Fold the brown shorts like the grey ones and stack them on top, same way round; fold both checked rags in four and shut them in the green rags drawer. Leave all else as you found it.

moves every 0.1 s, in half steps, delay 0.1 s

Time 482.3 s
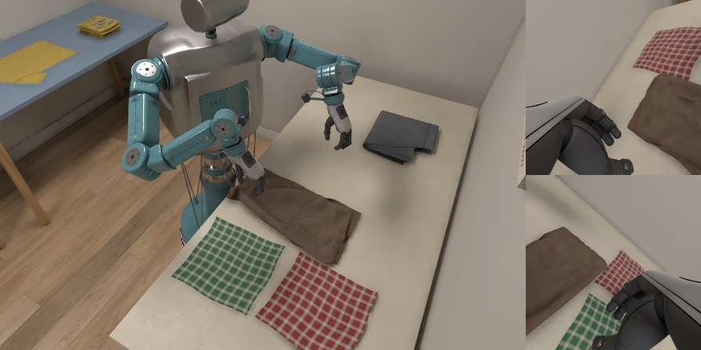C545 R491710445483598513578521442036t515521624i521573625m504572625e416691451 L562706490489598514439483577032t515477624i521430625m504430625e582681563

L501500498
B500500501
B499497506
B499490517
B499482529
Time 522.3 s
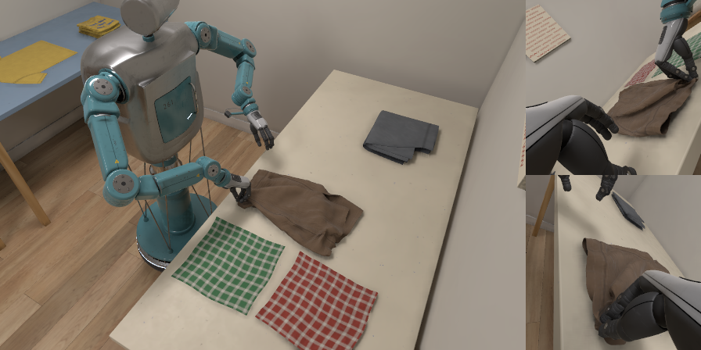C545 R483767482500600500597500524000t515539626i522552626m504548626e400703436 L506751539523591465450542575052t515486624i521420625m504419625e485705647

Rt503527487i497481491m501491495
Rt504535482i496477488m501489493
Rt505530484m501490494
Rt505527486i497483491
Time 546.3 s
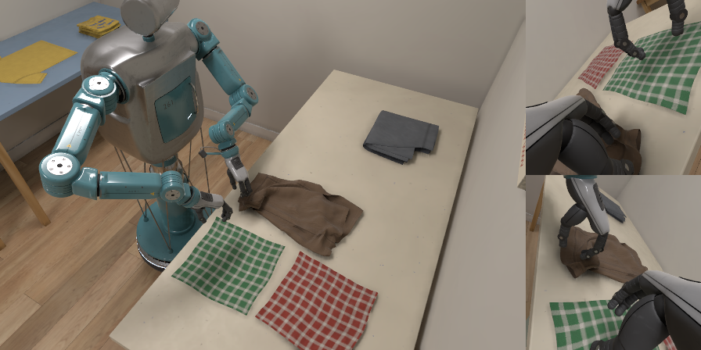C545 R463746442500600500597500523049t515515624i521578625m504579625e372676424 L482755481500600500438500578035t515478625i521429625m504428625e486717571

L500504491500486500500t500499500m500502500
L498506486500480500500m500501500
L498508481500474500500t500501500e485492466
L498508479500470500500e490482460
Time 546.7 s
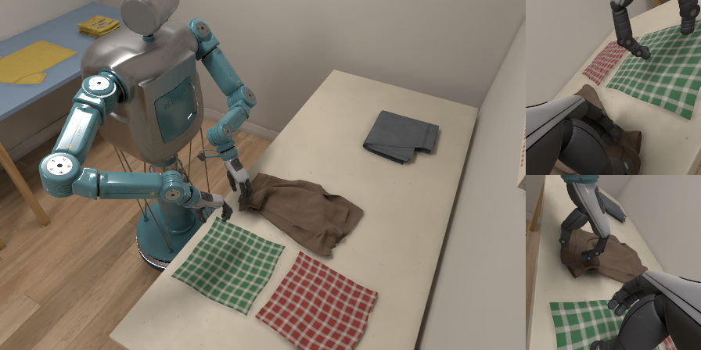C545 R463746442500600500597500523049t515515624i521578625m504579625e372676424 L482756479499600500429500570031t515476624i521430625m504430625e483717566

L498508479501468498500e490478460
L498510479501468498500e485478460
L499516482500470500500e485480462
L500528485500476500500e486482469
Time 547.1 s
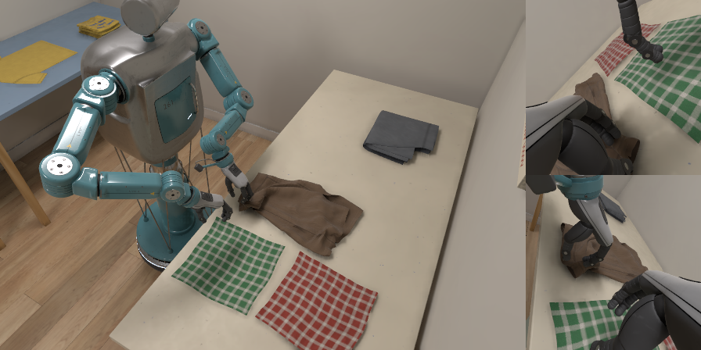C545 R463746442500600500597500523049t515515624i521578625m504579625e372676424 L481758474500600500415500552031t515476624i521430625m504430625e480713557

L501538487500480500500e488486474
L502540492498486499500e491488481
L502538496498492499500e496492489
L503522499e498494495
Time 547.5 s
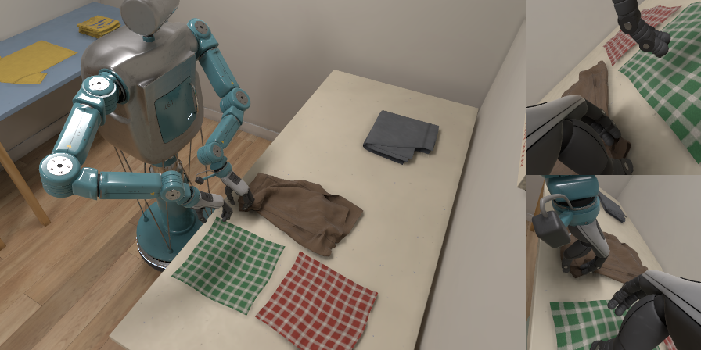C545 R463746442500600500597500523049t515515624i521578625m504579625e372676424 L482765472500600500409500541031t515476624i521430625m504430625e478710553

hold
Li501501500
Lm500498501
Lt500498500i500502500m500501501
Lt500496500i500504500m500503501
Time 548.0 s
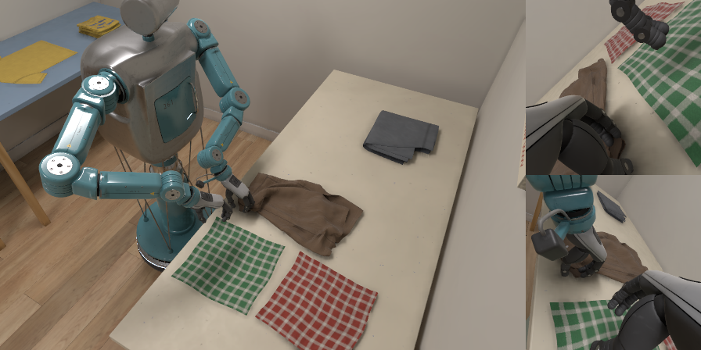C545 R463746442500600500597500523049t515515624i521578625m504579625e372676424 L482767472501600499408501539031t515476624i521430625m504432624e478709552

Lt500496500m500503501
Lt500496500i500504500m500504500
Lt500496500i500504500m500504500
Lt500496500i500504500m500504500
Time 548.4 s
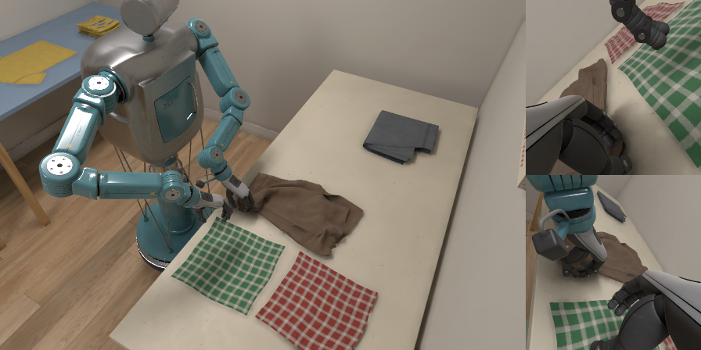C545 R463746442500600500597500523049t515515624i521578625m504579625e372676424 L482767472501600499408501539022t515472624i521434625m504436625e478709552

Lt500496500i500504500m500503501
Lt500496500i500504500m500503501
Lt500496500i500504500m500503501
Lt500496500i500504500m500504500
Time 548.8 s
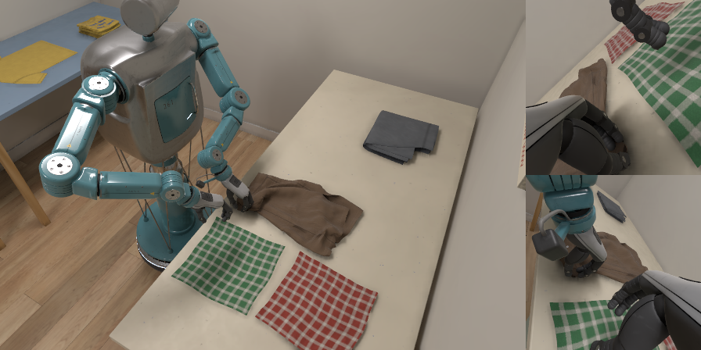C545 R463746442500600500597500523049t515515624i521578625m504579625e372676424 L482767472501600499408501539014t516467624i521438625m504439625e478709552

Lt500496500i500504500m500504500
Lt499495500i500505500m500504500
Lt499494500i500505500m500504501
Lt499494500i500505500m500504501
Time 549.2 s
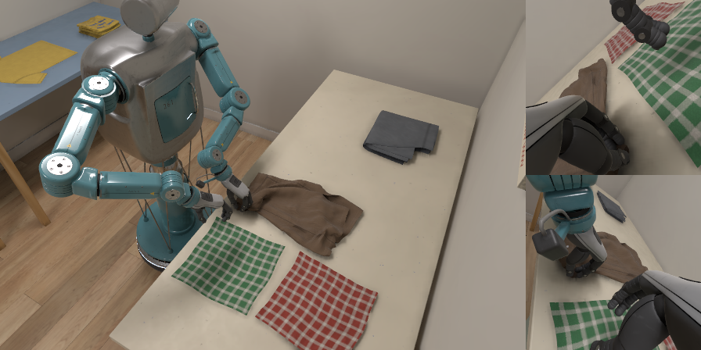C545 R463746442500600500597500523049t515515624i521578625m504579625e372676424 L482767472501600499408501539005t516464625i521443626m504444625e478709552

Lt500494500i500506500m500504501
Lt500493499i500506499m500505500
Lt500493499i500507498m499500500
Lt500492497i499506498m500502499
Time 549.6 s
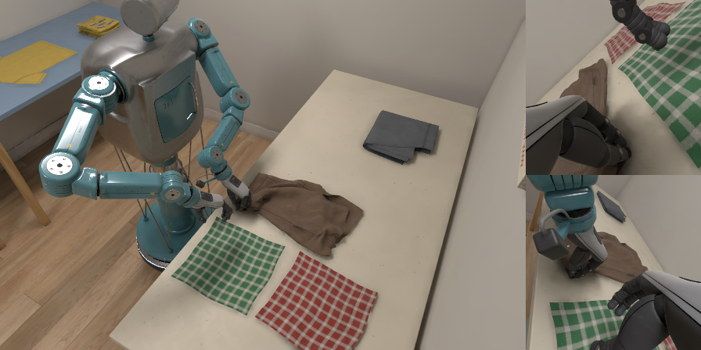C545 R463746442500600500597500523049t515515624i521578625m504579625e372676424 L482767472501600499408501540000t515461626i522447626m504448626e478709552

Lt502480492i498514495m500506497
Lt503470485i497521490m501510495
Lt504466483i497523489m501511495
hold
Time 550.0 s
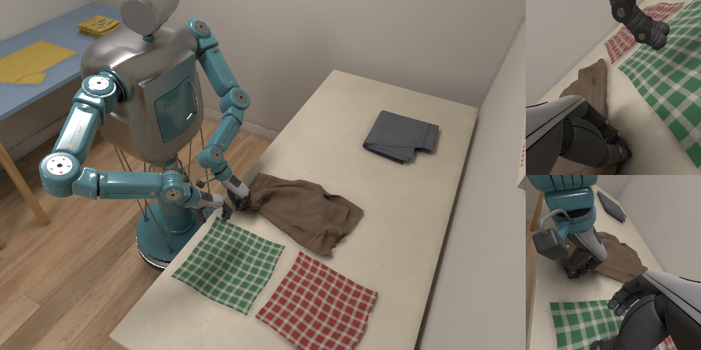C545 R463746442500600500597500523049t515515624i521578625m504579625e372676424 L482767472501600499408501540000t515459625i521449626m505449625e478709552

hold
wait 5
L499494511502506501500
L501476518502512501500
L505456527501520503500
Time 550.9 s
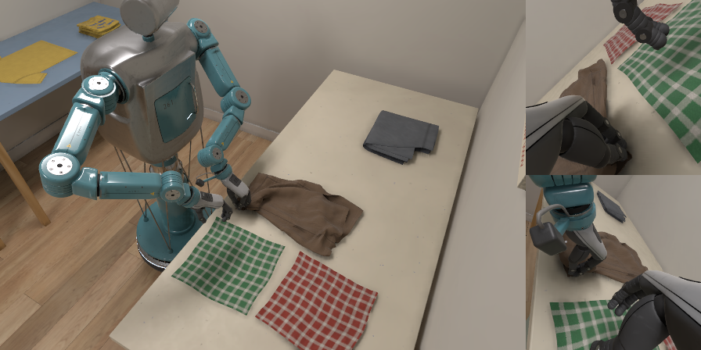C545 R463746442500600500597500523049t515515624i521578625m504579625e372676424 L482765473501600500410500543000t515458625i521454624m505449625e481709555

L506440534499526502500e563478540
L510436540500528500500e568470543
R500500500 L511438543502528501500
L513440543502526501500
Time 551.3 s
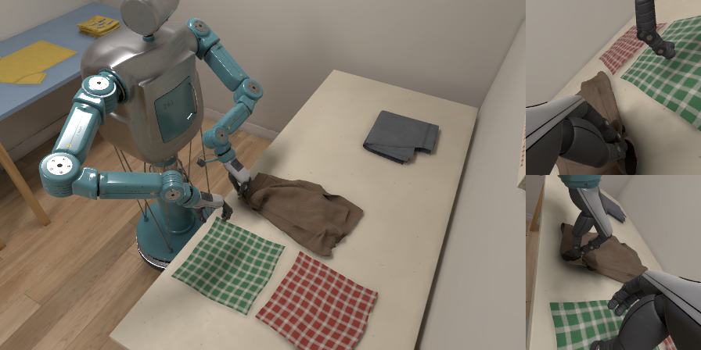C545 R463746442500600500597500523049t515515624i521578625m504579625e372676424 L484752481500600500420500560000t513457624i521454624m505448626e494705564

L512440545500526500500
L513444548500526500500
L517448550502526501500
L520452553502524501500t507473486e541466559
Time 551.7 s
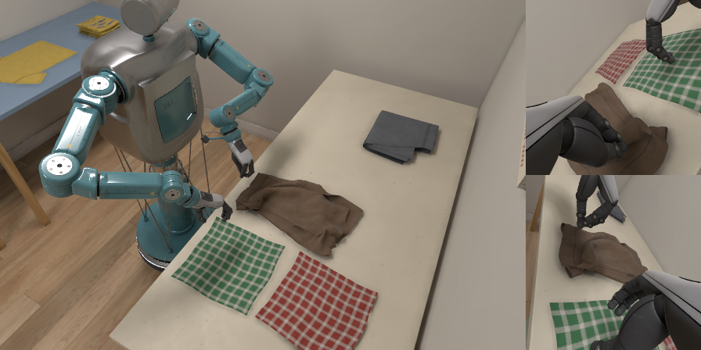C545 R463745442500600500597500523049t515515624i521578625m504579625e372676424 L487740492500600500433500574000t512454623i521454624m505448626e504700575

L521452554500524500500t505486494i499507496m500506496
L522456557500526500500
L522462557502528501500t505483493i499509496m500507496
L522472548502524501500t506480492i498512495m500508496
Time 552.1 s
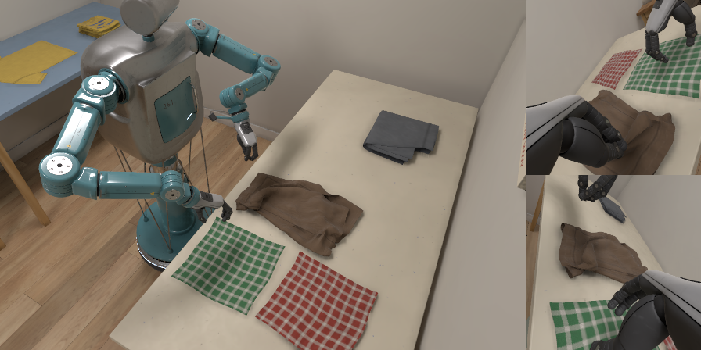C545 R463746442500600500597500523049t515515624i521578625m504579625e372676424 L491730504500600500448500586000t512454623i522452625m504448625e511693590

L517482534500516500500t504487495i499507497m500506498
L509494519t502498499i499500500m500502499
L504498506502502501500t502502500i501498501m500501500
hold
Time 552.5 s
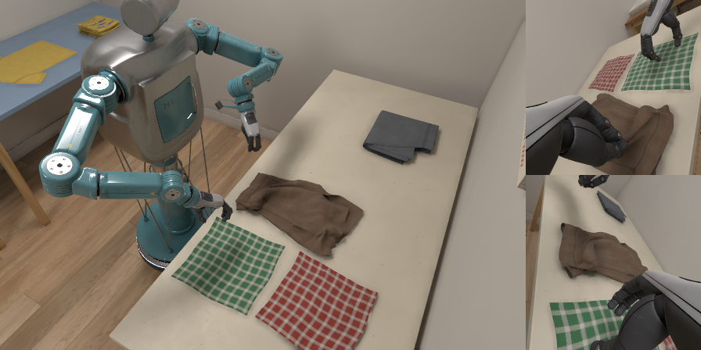C545 R463746442500600500597500523049t515515624i521578625m504579625e372676424 L494728509500600500455500589000t512455623i522451625m504447626e512691597

hold
Lt502500500
Li500499500m500501499
hold
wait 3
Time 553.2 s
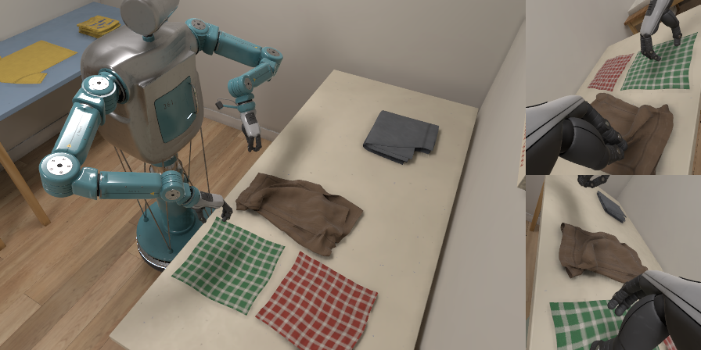C545 R463746442500600500597500523049t515515624i521578625m504579625e372676424 L494728508500600500455500589000t512457623i522452625m504448625e512691597

Lt502499499m501501499
hold
Li501497501m500502500
Lt501498499i501498500m500502499
L499504497500502500500t501499500i502495502m500501500
L496510489500508500500t501507501i501489502m500493500
L494520480500516500500t501519501i502480503m500484501
L491528467500522500500t501523501i501477501m500481500
